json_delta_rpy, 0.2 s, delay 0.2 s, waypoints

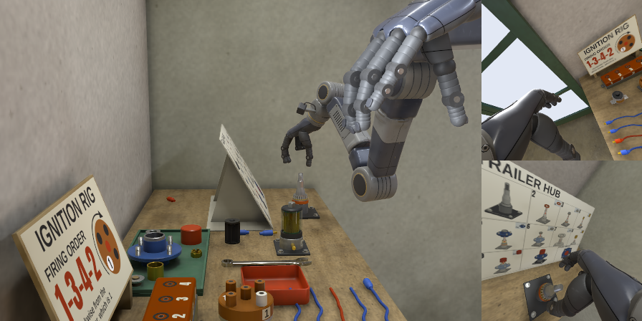R 205 -624 180, -1 -1 -100, 52 -85 0, 71, tips 15 4 125, 24 89 125, 6 90 126, -10 41 63, -22 39 58. L 426 410 411, 0 0 -100, -100 0 0, 96, tips 15 12 123, 21 -106 124, 4 -106 125, -13 -107 122, -28 -104 102. Base. Camera 702 902 461, -20 -96 -17, -98 21 0

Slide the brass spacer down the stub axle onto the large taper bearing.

{"right": {"position": {"x": 57.0, "y": 83.2, "z": 20.3}, "rotation": {"roll": 0.3, "pitch": -0.4, "yaw": 3.5}, "grip": 0.73, "thumb": {"thumb_x": -0.8, "thumb_y": 0.7, "thumb_z": -0.1}, "index": {"index_x": 0.0, "index_y": 0.2, "index_z": 0.0}, "middle": {"middle_x": -0.1, "middle_y": 0.3, "middle_z": 0.0}, "ring": {"ring_x": 0.0, "ring_y": -1.1, "ring_z": 2.2}, "little": {"little_x": 0.2, "little_y": 0.0, "little_z": 1.3}}, "left": {"position": {"x": 0.2, "y": 0.8, "z": -0.3}}, "base": {"forward": -0.1, "left": -0.1, "turn_left": 0.0}}
